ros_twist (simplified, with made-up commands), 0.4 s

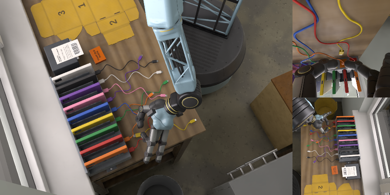R 788 -30 783, 49 -44 -75, 76 64 12, 17, tips 0 -21 158, 30 125 157, 0 19 159, -30 125 156. Camera 1074 107 2052, -31 -13 -94, -38 92 0

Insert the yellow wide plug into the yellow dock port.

twist: {linear: {x: 0.017, y: 0.000, z: -0.062}, angular: {x: 0.00, y: 0.00, z: -0.16}}
gripper: {position: 0.017}
thumb: {thumb_x: 0.000, thumb_y: 0.000, thumb_z: 0.000}
index: {index_x: 0.000, index_y: 0.000, index_z: 0.000}
middle: {middle_x: 0.000, middle_y: 0.000, middle_z: 0.000}
ring: {ring_x: 0.000, ring_y: 0.000, ring_z: 0.000}
